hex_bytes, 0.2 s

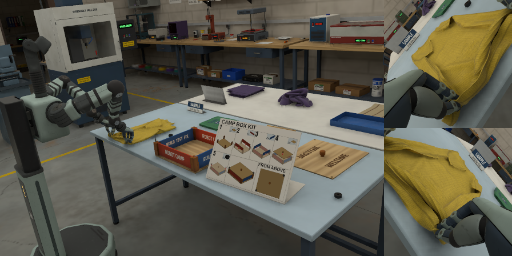R -487 783 2031, -8 99 7, 61 -1 80, 0, tips 13 32 105, 17 41 105, 5 40 106, -11 38 103. L -624 785 2188, 5 99 -9, -88 0 -48, 0, tips 12 -32 105, 20 -40 105, 2 -41 106, -10 -38 102. Base. Camera 1613, -3 34 94, 99 10 0

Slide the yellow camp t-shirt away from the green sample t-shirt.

8007FC81B800800800FFF800800800800800800800800800800800800805812816800800800FFF800800800800800800800800800800800800800800800
